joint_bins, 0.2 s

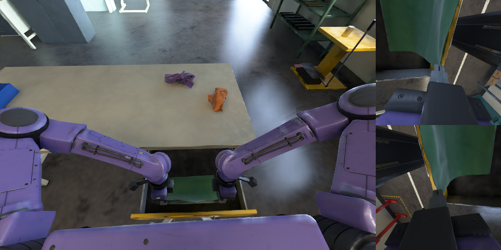R joints 109 37 38 138 -69 -59 12, 210 -146 835, -35 1 -94, 94 -3 -35, 2. L joints 95 32 54 132 -68 -71 21, 216 89 833, -35 1 -94, -94 2 35, 2. Torso joints 770. Base. Head -3 54. Camera 122 -4 1476, 58 -3 -81, -5 -100 0

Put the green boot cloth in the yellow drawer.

118 125 127 118 120 131 126 0 120 126 126 118 122 131 123 0 128 128 128 128 128 128
